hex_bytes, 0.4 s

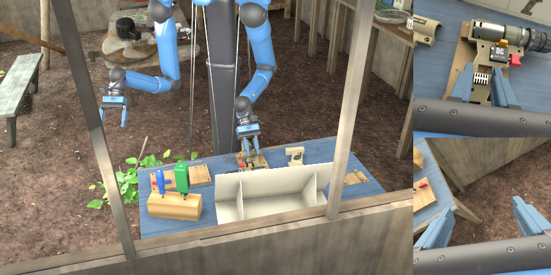R -469 850 1393, -12 72 -68, -98 0 17, 94. L 130 973 1294, 13 67 -73, -98 0 -18, 31. Base. Camera 1854, -4 56 83, 100 7 0

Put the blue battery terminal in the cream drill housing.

80080080080080080000097D8AD6F47D47FF824A3C800800800
